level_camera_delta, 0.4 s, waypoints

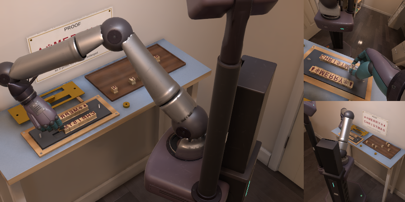R -291 954 958, 22 92 33, 63 12 -76, 5, tips 16 32 124, 17 60 126, 7 45 62, -11 43 56, -22 42 51. Base. Camera 1013, 1 66 75, 100 -2 0

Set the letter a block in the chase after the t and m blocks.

R502517500499502502495t502515495i502485494m500500500r500500500l501499501 B500501500
